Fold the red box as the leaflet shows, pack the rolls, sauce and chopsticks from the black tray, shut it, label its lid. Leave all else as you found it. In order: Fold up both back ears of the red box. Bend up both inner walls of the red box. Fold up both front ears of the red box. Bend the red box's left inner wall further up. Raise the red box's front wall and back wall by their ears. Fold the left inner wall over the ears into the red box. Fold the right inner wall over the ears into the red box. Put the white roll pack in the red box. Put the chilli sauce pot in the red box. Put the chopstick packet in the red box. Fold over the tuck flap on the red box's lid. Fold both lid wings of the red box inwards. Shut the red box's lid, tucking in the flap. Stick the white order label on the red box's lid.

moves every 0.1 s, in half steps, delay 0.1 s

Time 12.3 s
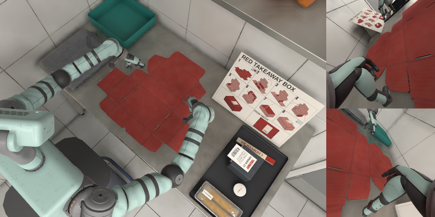C567 R538779369498600509481491598061t513489603i513589604m505536563e511742278 L466787430508600500400508505029t513489591i513432591m505463563e383745387

hold
R498500498t500501500i500499500 L498498498
R498504498t500503501i500497501 L498502498
R498506500t500505502i500494502 L498506500
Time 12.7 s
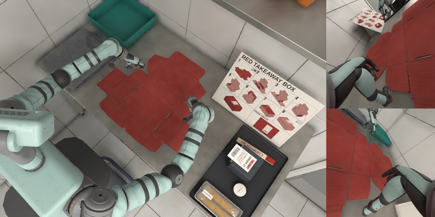C567 R538780369498600509481491598059t513490603i513588604m505536563e511742278 L466787430508600500400508504029t513489591i513432591m505463563e383745387

R496508499i500496501 L498510500500502500500
R496512499t500508502i500492502m500500499 L498512502
R498514500t500502500i500499500m501500500 L498514502
R498512500t500504500i500497500 L498514502
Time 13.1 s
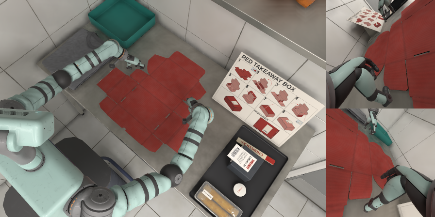C567 R538782369498600509481491598051t513495605i513582606m505536562e511743279 L466789431508600500401508505029t513489591i513432591m505463563e384745387

R498510500t500514501i500486501m500500499 L498512500
R498512498t500499499i500501499m499500500 L498508500
R498512498t500499496i500500493 L498508500
R498512500t500498493m500500501 L498508498
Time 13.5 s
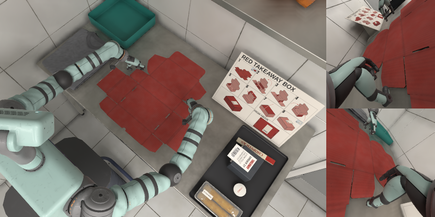C567 R538786369498600509481491598041t513502605i513576606m505536562e510744279 L466793432508600500400508505029t513489591i513432591m505463563e386745386

R498512500t500502493i500499493 L497510497
R496512499t500503493i500497494 L497508497
R496512499t500505493i500496494 L498506498
R498510500t500506495i500495496 L498504498
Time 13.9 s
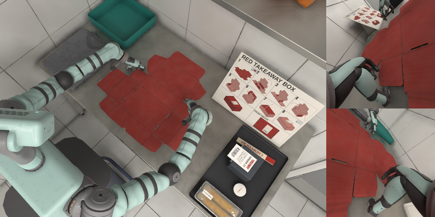C567 R537790370498600509481491598038t513504597i513573597m505536563e508745280 L466796432508600500401508505029t513489591i513432591m505463563e387745386

R498510500t500511498i501491499m500500498 L497502497
R498520500t500500499i500499498m500500499 L497500497
R497528497t500503499i500499500 L498500498
R497524497t500512497i501488495m500500499 L499500496
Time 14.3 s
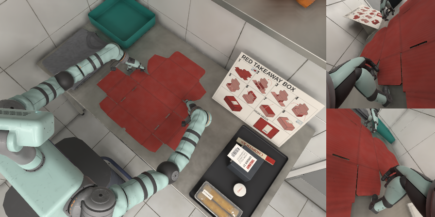C567 R538794370498600509481491598027t513512593i513567594m505537561e507746282 L466797432508600500400508505029t513489591i513432591m505463563e387745385

R498516498t500498498i500501498m500500501 L497500495
R498508498t500505497i500495497m500500501
Rt499493499i499506500
Rt500493500
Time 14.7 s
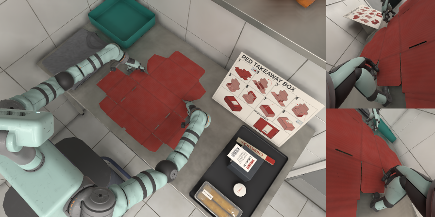C567 R537798370498600509480491598022t513516591i513564591m505536562e506746283 L466798431508600500401508505029t513489590i513432591m505463563e388745385

Rt500492500 L500498498
Rt501493500
hold
R499502496t501494499
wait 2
R499506496 L498500498
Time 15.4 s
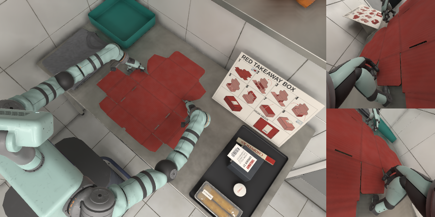C567 R537798370499600508480491598028t512511591i513567591m505536562e506746284 L466798432508600500400508505029t513489590i513432591m505463563e388745385

R499508496t502496499 L498504498
R501510494
L500504498
hold
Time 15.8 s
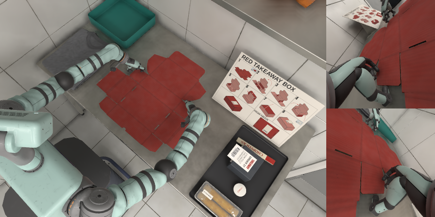C567 R537798370499600508480491598029t512510591i513567591m505536562e506746284 L466798431508600500400508505028t513489590i513432591m505463563e388745385

L500504498
R499510496
R494508499t503497499 L506502493
R491506504 L510500490
R486502507 L513498488
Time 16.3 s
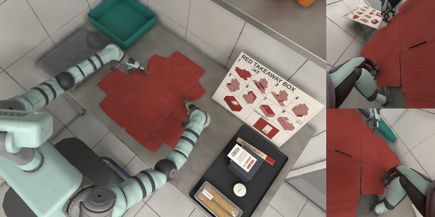C567 R537798371499600508480492598029t512510591i513567591m505536562e506746284 L467798431508600500400508505028t512489590i513432591m505463563e389745385

R486500507 L511494488t502500500
R486494507t505500499 L510488490t503499500
R489486506t506502499 L508482492
R489476504t506503498 L506474489t506496499
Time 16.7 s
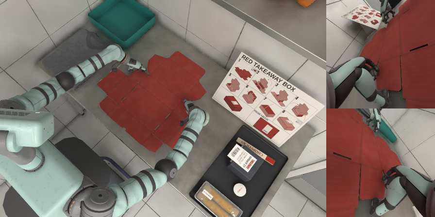C567 R536797372499600508480492598033t510506591i513567591m505536562e505746284 L468797430507600500400507506032t509492592i513432591m505463563e389745385

R487470503t507505498 L507468487t507495498
R485470505t507505497 L509468486t508494498
R484472509t507506497 L511470486t509494497
R483474513t508506497 L513474487t510494497
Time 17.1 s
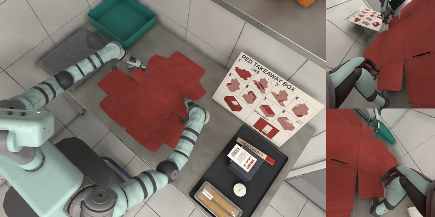C567 R535792372499600508480492598031t510508591i513567591m505536562e507746283 L469791429508600500400508506031t508492592i513432591m505463563e387745386

R481476514t508506497 L516478485t511494497
R480482516 L516484483t511494497
R482490515t509505497 L518490485
R487500513 L515498489t511497498
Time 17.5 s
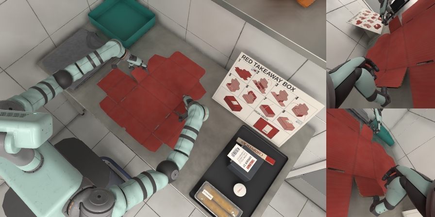C567 R534786373499600508480492598029t511511591i513567591m505536562e507744283 L470786428508600500400508506028t510488590i513432591m505463563e387743387

R489506512 Lt510498498
R490510510
Rt508502498 Lt509501499
Rt507501498
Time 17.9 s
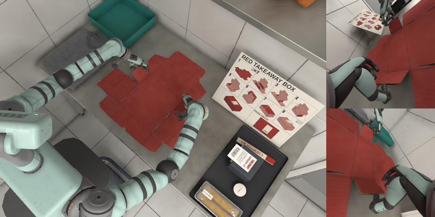C567 R533785373499600508480492598026t513513590i513567591m505536562e508743284 L471784427508600500400508506024t514485589i513432591m505463563e388742387

Lt508503500
Rt507500498 Lt508503500
Lt508504500
R495508505t507499499 L501508496498498498500
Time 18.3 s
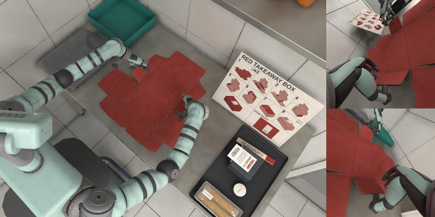C567 R533785373499600508480492598026t514513590i513567591m505536562e508743284 L471784428508600500400508506027t513487590i513432591m505463563e388742387

R500502498502504502500 L496502501499496496500t509503499
R507500495505512505500 L492500508495488493500
R517494489508522508500t497498500 L486494515492480492500t497501500
R516496485510528512500t494498501 L485494513490474490500t493500500
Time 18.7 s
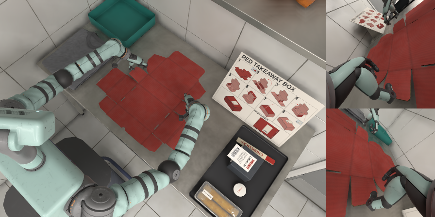C567 R535785374496599510486490598026t520513590i513567591m505536562e508744282 L470785430510599497401510500029t521489590i513432591m505463563e386744387

R517500487509530514500t494498501 L487500513488470487500t493500500
R518504492511532515500t496499500 L488504516487468487500
R518506494511532517500 L490508516484468488500t498500500
R516510493509532516500 L492510517484470488500
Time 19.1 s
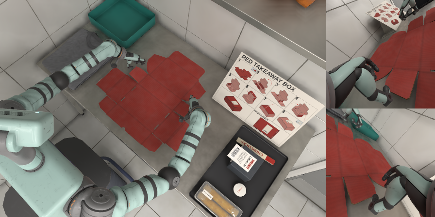C567 R539786372488598519510482598028t513511591i513567591m505536562e508748277 L468786433520598491404518476029t514489590i513432591m505463563e381747387

R516512491509530516500 L493510515486470489500t499500500
R514520491510528519500 L491518512484470488500
R510528494510526519500 L492528508482474488500
R505534497508520518500 L495536503484482488500
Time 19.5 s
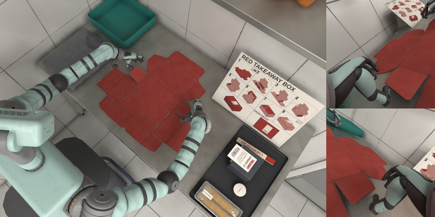C567 R542789371481594528532479593028t513511590i513567591m505536562e507751273 L467789436530594485413521456029t513489590i513432591m505463563e378751385

R500536498505512515500 L498536500486490491500
R488520508502504509500 L510520490
R478500518 L521500480498498500500
R473478519 L522478476
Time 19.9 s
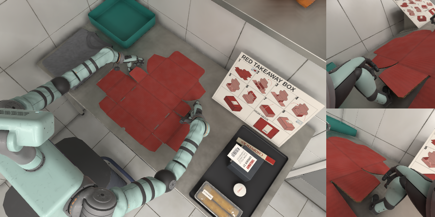C567 R541796372474590534543480588028t513511590i513567591m505536562e504754275 L469796436537590479418521446029t513489590i513432591m505463563e381753383

R474462515 L519462478
R476456517500500498500 L519454478502502500500
R473456521499498494500 L524456475505504503500
R468460524496494489500 L529462472509504504500
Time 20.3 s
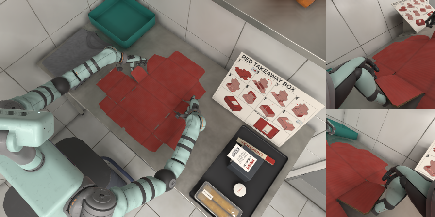C567 R536789377475591534543479588028t512511590i513567591m505536562e505753276 L474788431536591480418521447029t512489590i513432591m505463563e381753383

R463466527495492485500 L532466468513506507500t501500500
R461476530495492485500 L534474465517508508500
R458484532496492483500 L537482463517508508500
R456492531494492482500t501499500 L537492461517508508500
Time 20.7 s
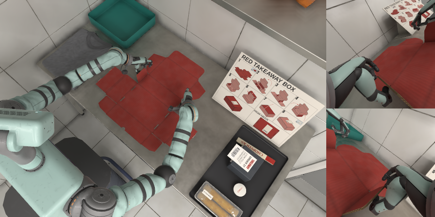C567 R529783383484594529535478591028t512511590i513567591m505536562e504752279 L481783425531594488414522453029t512489591i513432591m505463563e383751383

R456500531494492482500 L537502461517510508500
R459510530496492483500 L537510463517510508500
R461520528496492483500 L534520466517508506500
R466528525496492483500t501500500 L530528468517508506500
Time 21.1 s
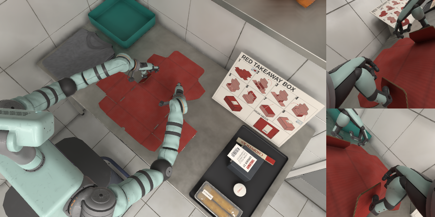C567 R520785390495597524526478594028t513511591i513567591m505536562e501751285 L489784417525597498410522462029t513489591i513432591m505463563e389751380

R469532520498492483500t501500500 L524532473515508505500
R477534513499494487500 L517534479511504505500
R484534509 L511532486506502501500t501500500
R491520504 L506520493
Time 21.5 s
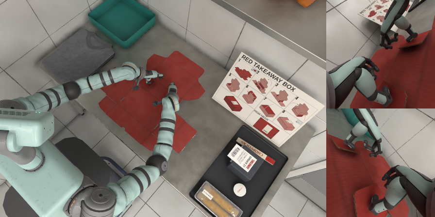C567 R515792394504597522519478596028t513511591i513567591m505536562e496752290 L494791413521597506408522468029t513489590i513432591m505463563e394752376

R496502499 L499504494
R490482490t501500500 L490482488
R480462477500498500500 L480460479500500500500
R473452457498492498500 L462450467500508502500
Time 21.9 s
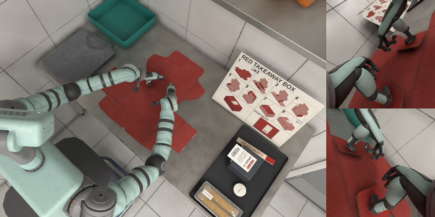C567 R513792394504597522519478596028t514511590i513567591m505536562e495753290 L494791411521597507408523469028t513489590i513432591m505463563e394753376

R467454437498484500500 L442454459502516502500
R465468419496476499500 L424470453501526504500
R465486406494468499500t499500500 L412488452499534506500
R472498404494462501500 L409498459499538506500t499500500
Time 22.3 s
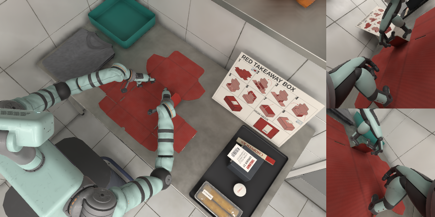C567 R506784379503598521505479598028t514511591i513567591m505536562e500757277 L480784402520598505404521483029t514489590i513432591m505463563e381757379

R484500406494460501500 L408500470499538506500
R506500409494460501500 L410500492499538506500
R529502414494460501500 L412502518499540506500
R552504421494460501500 L415504541499540506500
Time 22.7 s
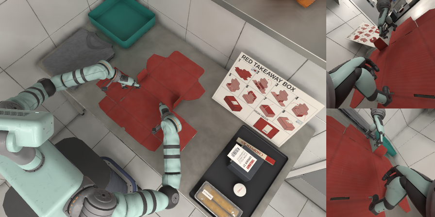C567 R504785362499598517480483597028t513511590i513567591m505536562e508756260 L463784397517598501402517506029t513489590i513432591m505463563e363757383

R570506425494462501500 L418506558500540508500
R577506427494462499500 L418506568500538508500
R579504429494462499500 L418504568501538506500
R577506431494462499500 L420504564501538506500
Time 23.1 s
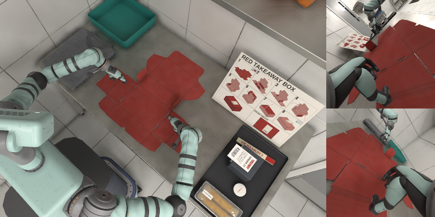C567 R519787343495599512450488586028t513511590i513567591m505536562e514750250 L442786410511599497408512538029t513489590i513432591m505463563e354750388

R571506436494464499500 L425506561501534506500
R551518454494476499500 L445518543499524504500
R531530472496486499500 L470530524500514502500
R513522487 L486522509
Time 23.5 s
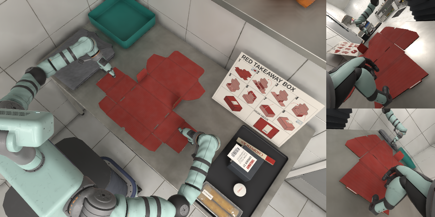C567 R532791331494600507432491573028t513511590i513567591m505536562e517745250 L429790421508600494419510557029t513489590i513432591m505463563e354745391

L494506501502502502500
R498496498
hold
hold
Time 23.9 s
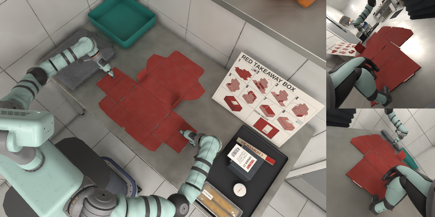C567 R533793330494600506431491572028t513511590i513567591m505536562e516746251 L428792422507600495420509559029t513489590i513432591m505463563e355746391

hold
L500498500
R498494500 L502498500
hold
R498496498
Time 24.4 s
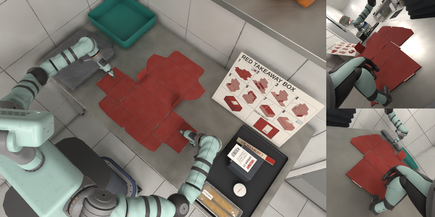C567 R533793331494600506431491572028t513511590i513567591m505536562e516745251 L428793422507600495420508559029t513489590i513432591m505463563e356746391

hold
hold
R496510501500498500500 L492510498500498500500
R495522505 L486522497
R495522503 L491522496
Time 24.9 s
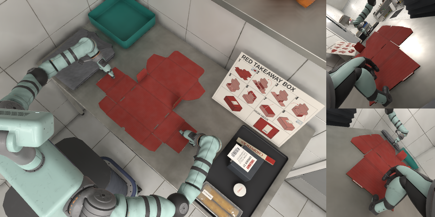C567 R533795331494600506431491571028t513511590i513567591m505536562e516746252 L427794422507600495419508558029t513489590i513432591m505463563e356746390

R498514500 L497516497
R498506500
hold
R496498501 L503498495
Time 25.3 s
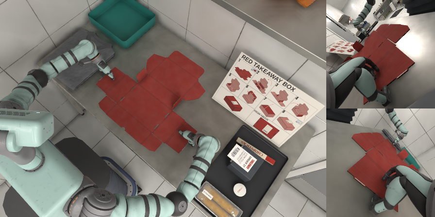C567 R533798331494600506431491571028t513511590i513567591m505536562e515748253 L427798422507600495419508558029t513489590i513432591m505463563e356748389

R490498506 L508498492
R488498508 L508498490
R490496506 L508496490
R490490506 L508488492
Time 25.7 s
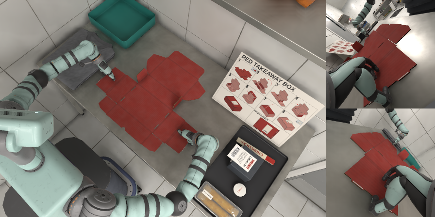C567 R531797332494600506431492571030t513510591i513567591m505536562e515748254 L428797421506600495419508558030t512490591i513432591m505463563e356748389

R491480504 L506480493
R493472505498500498500t500504499 L506472493502500502500t501496499
R490470506493500492500t500505498 L508468490507500508500
R486468509488500487500 L511468488512500513500t500495498
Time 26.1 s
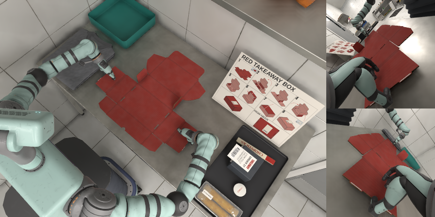C567 R531794333496600504430494572031t513508592i513567591m505536562e516746253 L429794421504600497419506558032t513492592i513432591m505463563e355747390

R481468512483500484500t500506497 L514470485513500517500t500494497
R476466517480498481500t500507497 L521468480515500524500
R471466522476498478500 L528466473518500529500t500493497
R465470529475500476500 L535470469518500529500
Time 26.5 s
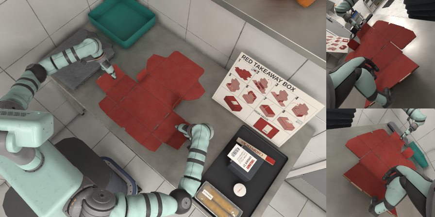C567 R528787335510599490430514571031t513508592i513567591m505536562e519741255 L431787418488599508420486558032t513492592i513432591m505463563e356742393

R460478532475500476500t501507496 L538478465518500529500t500492496
R458486534475500476500t501507496 L541486464520500529500
R457496536475500476500t501506497 L543494462520500529500
R457506536475500476500 L543506464518500529500
